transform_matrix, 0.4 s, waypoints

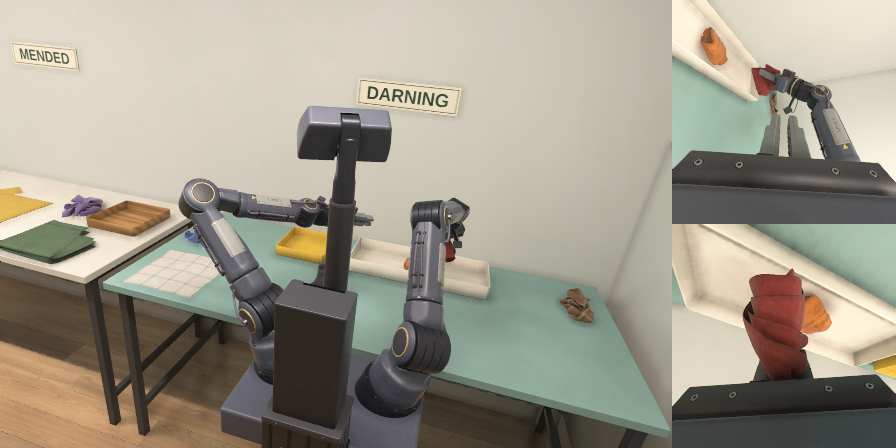R 720 -218 189, 55 10 -83, -45 87 -19, 15. L 472 29 335, 63 -75 -21, -10 -35 93, 9. Base. Camera -789 -181 861, 89 22 -40, 28 -96 8
right matrix: -0.705 -0.446 0.551 0.720 -0.473 0.875 0.102 -0.218 -0.528 -0.189 -0.828 0.189; gripper: 0.015
left matrix: 0.772 -0.102 0.627 0.472 0.563 -0.347 -0.750 0.029 0.294 0.932 -0.210 0.335; gripper: 0.009
base: 0.000 0.000 0.000

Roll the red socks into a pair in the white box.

right matrix: -0.534 -0.607 0.588 0.754 -0.710 0.700 0.077 -0.244 -0.458 -0.377 -0.805 0.166; gripper: 0.010
left matrix: 0.773 -0.102 0.627 0.472 0.563 -0.346 -0.750 0.029 0.294 0.933 -0.210 0.335
